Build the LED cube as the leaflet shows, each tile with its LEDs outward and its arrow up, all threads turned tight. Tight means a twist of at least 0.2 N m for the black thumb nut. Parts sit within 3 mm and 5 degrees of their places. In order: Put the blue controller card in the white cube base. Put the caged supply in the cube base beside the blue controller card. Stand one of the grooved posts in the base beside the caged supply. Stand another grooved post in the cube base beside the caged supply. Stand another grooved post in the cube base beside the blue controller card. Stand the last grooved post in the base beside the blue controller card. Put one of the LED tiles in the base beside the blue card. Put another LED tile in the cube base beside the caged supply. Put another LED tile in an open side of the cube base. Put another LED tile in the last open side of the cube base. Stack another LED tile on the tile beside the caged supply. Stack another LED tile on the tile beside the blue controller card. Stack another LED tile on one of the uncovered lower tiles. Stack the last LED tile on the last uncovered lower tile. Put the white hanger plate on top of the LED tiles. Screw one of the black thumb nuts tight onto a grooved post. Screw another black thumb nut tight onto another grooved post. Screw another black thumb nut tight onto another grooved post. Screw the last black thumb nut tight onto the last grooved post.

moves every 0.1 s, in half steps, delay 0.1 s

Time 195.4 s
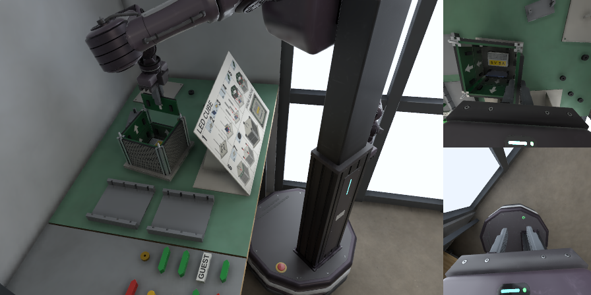C546 R621785489500600500560500420040e614643510 L435677479500600500539500592011e440585410

L503508500
L504508499
L503504498
L502500499
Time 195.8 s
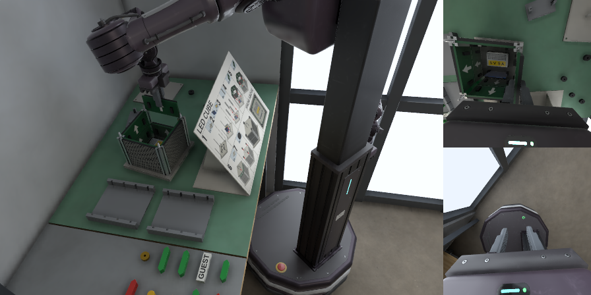C546 R621785489500600500560500420040e614643510 L435680479500600500539500592011e440586410

hold
L503498500
hold
L503504500
L503514500
L503530500
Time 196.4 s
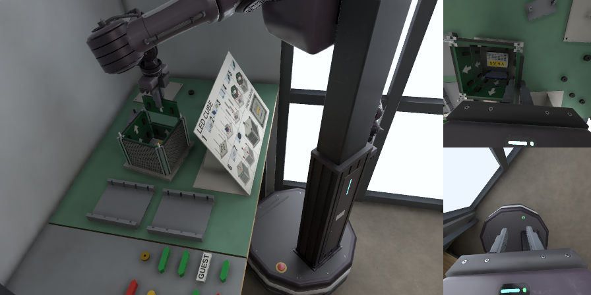C546 R621785489500600500560500420040e614643510 L435680479500600500539500592011e440586410

L503548500
L504554499
L504542499
L503528500
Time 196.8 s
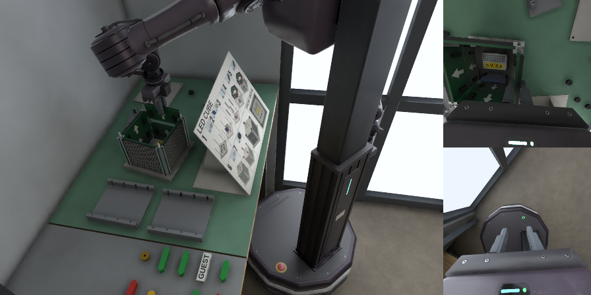C546 R621785489500600500560500420040e614643510 L435690479500600500539500592011e440590412

L503518500
L504510499
hold
hold
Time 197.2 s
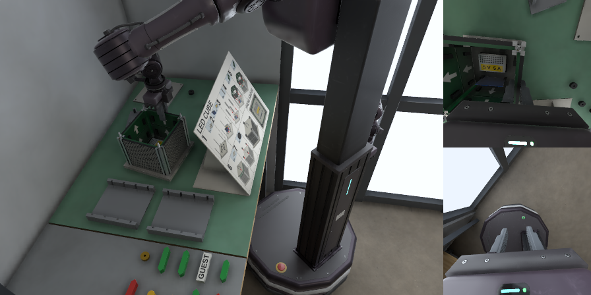C546 R621785489500600500560500420040e614643510 L435695479500600500539500592011e441592413

L503498500
hold
hold
hold
L503498500500500500513
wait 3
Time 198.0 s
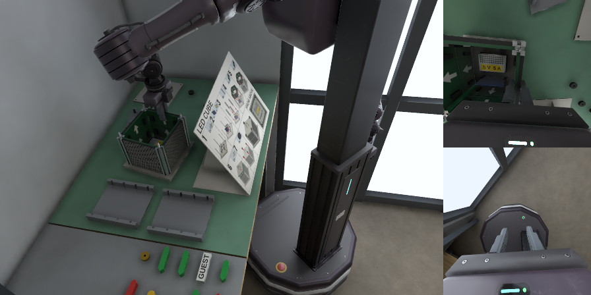C546 R621785489500600500560500420040e614643510 L435695479500600500539500592011e441592413

hold
hold
hold
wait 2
L502490499
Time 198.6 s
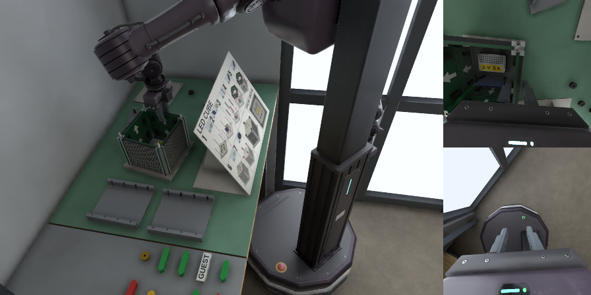C546 R621785489500600500560500420040e614643510 L435695479500600500539500592024e441592413

L503478498
L503464498
L503454500
L502458499
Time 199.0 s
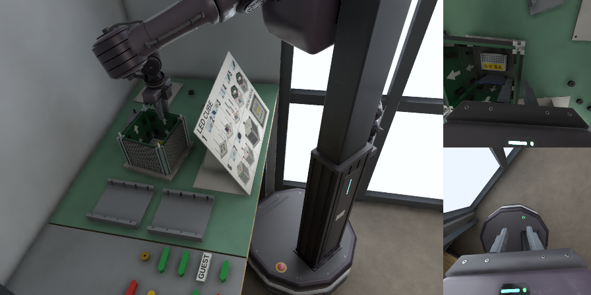C546 R621785489500600500560500420040e614643510 L435691479500600500539500592024e441590412

L503472500
L503486500
hold
L502498499
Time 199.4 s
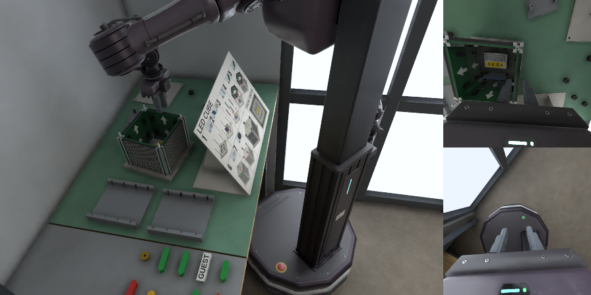C546 R621785489500600500560500420040e614643510 L435684479500600500539500592024e440588411

hold
B500500499
B504499490
B510496473
B516494456
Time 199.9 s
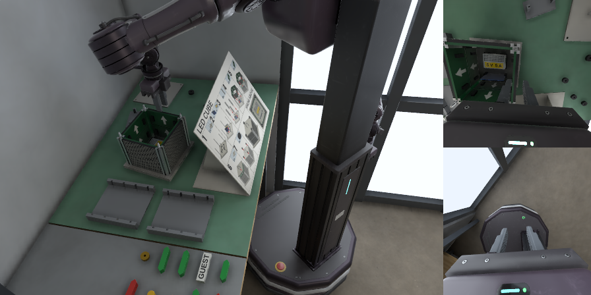C546 R622785488500600500558500418040e614643510 L435684482500600500541500591024e440588413

B520492446
B521492442
B520492446
B515494458
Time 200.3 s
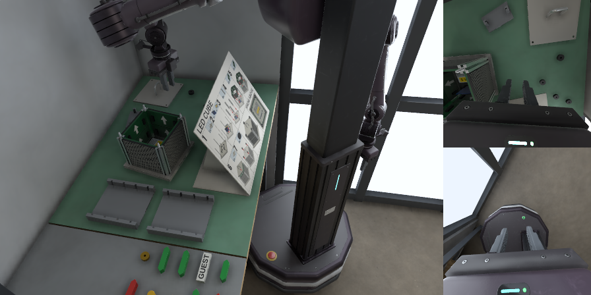C546 R624785488500600500544499410040e620643510 L439684514500600500556500583024e432588441

B509496475
hold
hold
hold
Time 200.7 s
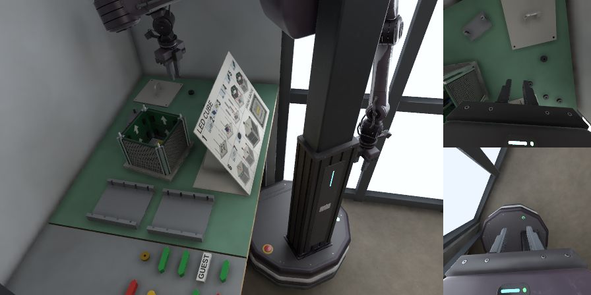C546 R625785487500600500538500407040e623643510 L442684524500600500561501579024e430588457

hold
hold
hold
hold
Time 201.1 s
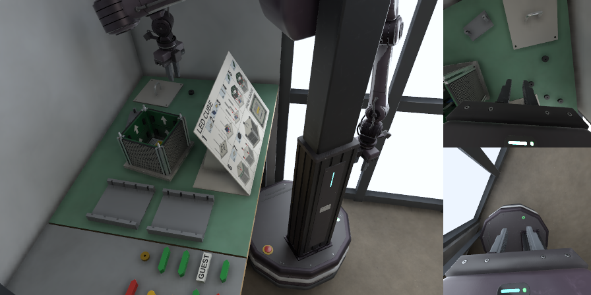C546 R624785487500600500538500407040e623643510 L442684524500600500561500579024e430588457

hold
hold
hold
L498502506500506500510
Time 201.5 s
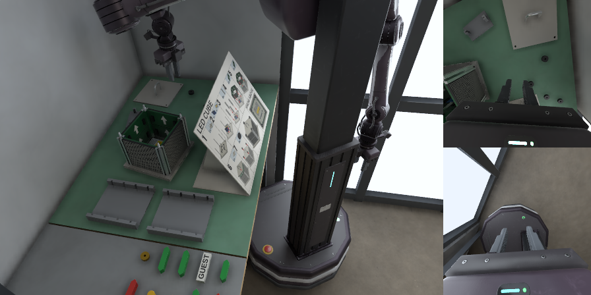C546 R625785487500600500538500407040e623643510 L442684524500600500561500579024e430588457

L490506515500516500500
L481512526500528500500
L469520537500542500500
L456526552502558501500
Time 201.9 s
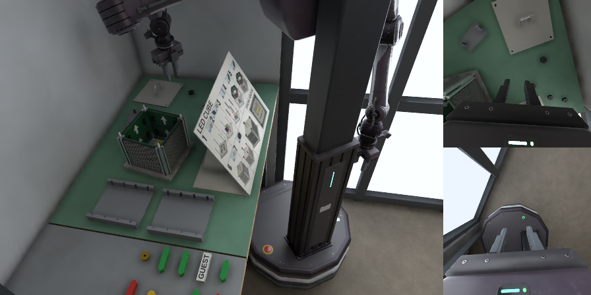C546 R625785487500600500538500407040e623643510 L438687528500600500573500568034e430590460

L447532563502572501500
L441538570500580500500
L438540573500584500500
L442536569502578501500
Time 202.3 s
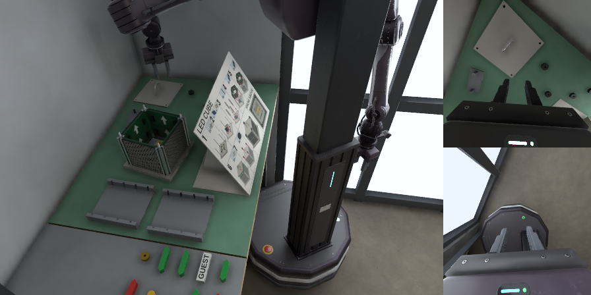C546 R625785487500600500538500407040e623643510 L425695543501600500598499519034e432597473

L450532560502570501500
L461530546500554503500
L473528532500538503500
L486526517502522501500
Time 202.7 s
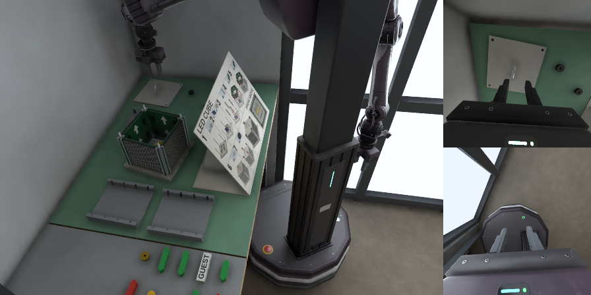C546 R625785487500600500538500407040e623643510 L415703555501600500596499472034e438600492

L495522503
L500512497
hold
hold
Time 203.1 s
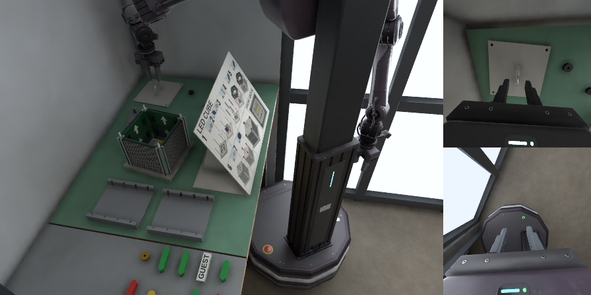C546 R625785487500600500538500407040e623643510 L413707556501600500594499466034e442602498

hold
L503508500
L504518498
L504526498
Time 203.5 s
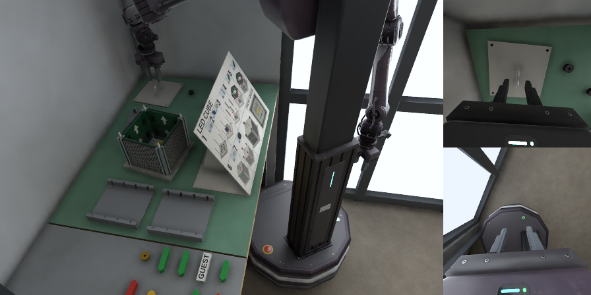C546 R625785487500600500538500407040e623643510 L413709557501600500594499466034e443602499

L504532498
L503528497
L503516497
L501506498500500503500
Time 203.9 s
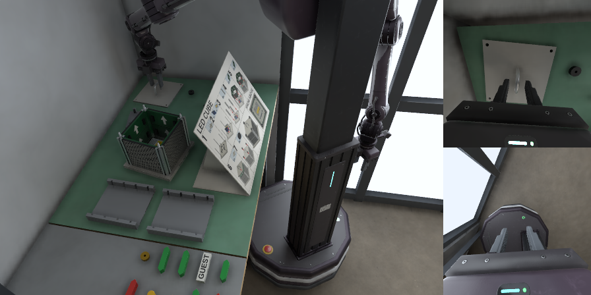C546 R625785487500600500538500407040e623643510 L414715556501600500594499466034e447606503

hold
hold
hold
L504496498500500500466
hold
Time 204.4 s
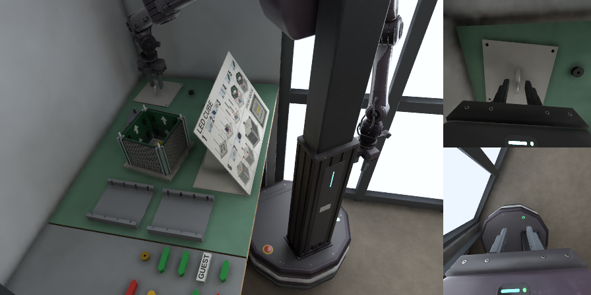C546 R625785487500600500538500407040e623643510 L414716557500600500594500466034e448606504

hold
hold
hold
hold
hold
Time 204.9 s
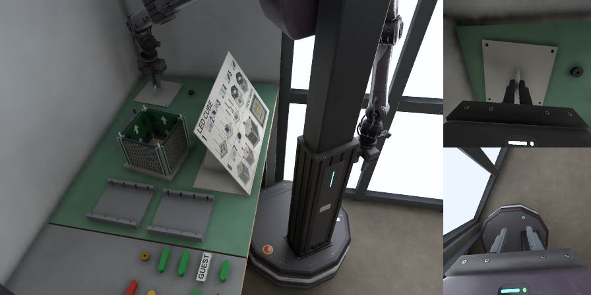C546 R625785487500600500538500407040e623643510 L414716557500600500594500466008e448606504

hold
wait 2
L503484497
L504470493
L505448478
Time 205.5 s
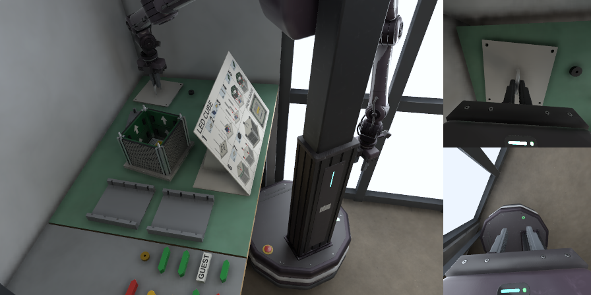C546 R625785487500600500538500407040e623643510 L414714556500600500594500466008e447606503

L509430458
L513420435501502498500
L517420418
L517420412
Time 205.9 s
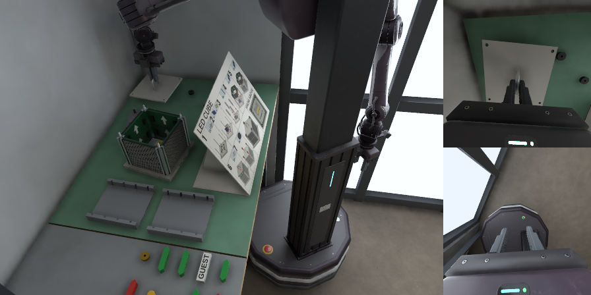C546 R625785487500600500538500407040e623643510 L415700546500600500594500465008e435599484

L520420412500502500500
L520420412
L520420412498502499500
L519424409
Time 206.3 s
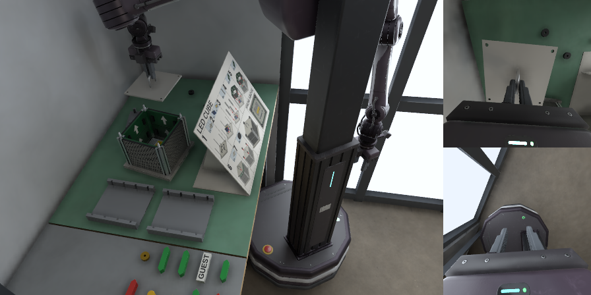C546 R625785487500600500538500407040e623643510 L419683526499600501593501464008e429587461

L520430405
L520446396500502500500
L522464390
L524478384498502499500
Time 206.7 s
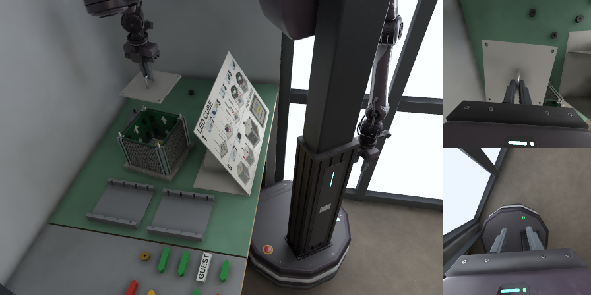C546 R625785487500600500538500407040e623643510 L423670505499600501593501463008e432570441

L523486386498502499500e546424434
L522490387
L522490390500502500500
L519494406
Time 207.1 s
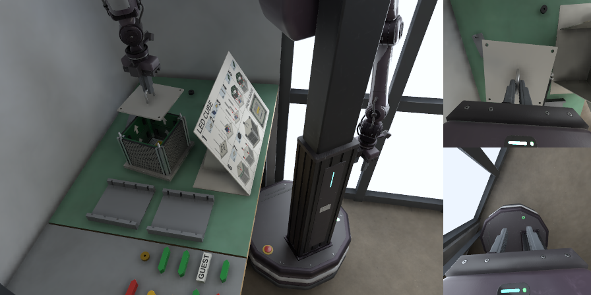C546 R624785487500600500538500407040e623643510 L427668479500600500592500462008e442552426

L515502429
L509512458
L506520484
L503516497
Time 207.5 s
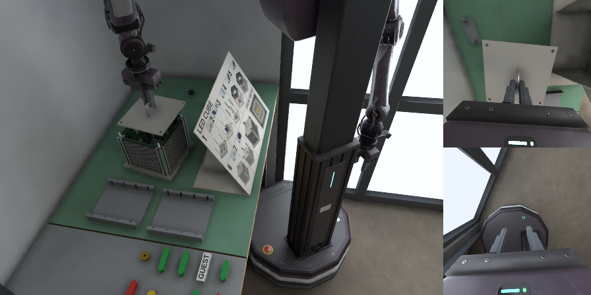C546 R625785487500600500538500407040e623643510 L430670466500600501592500461008e449543421

hold
hold
L503494500
hold
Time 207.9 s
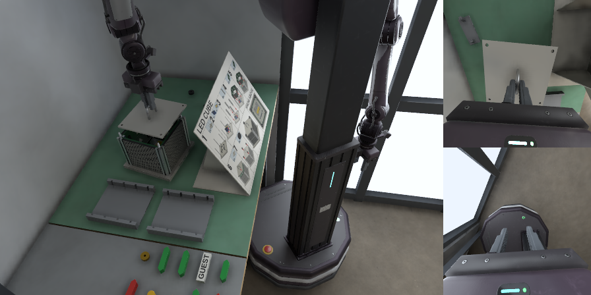C546 R625785487500600500538500407040e623643510 L430672466500600500592500461008e448544422

L498496490
L492496478
L491498474
L494502479
